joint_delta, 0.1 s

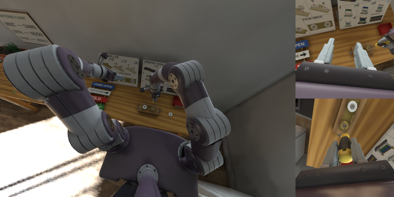R joints -34 31 23 89 0 37 91, 407 48 224, 0 -1 -100, 84 55 0, 31. L joints 37 -8 26 116 63 41 71, 418 298 408, 61 -27 -74, -41 -91 0, 50. Torso joints 779. Base. Camera 8 15 880, 51 10 -86, 20 -98 0

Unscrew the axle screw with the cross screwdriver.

R499502501498499503226491 L500500499500499500501500 B500500500
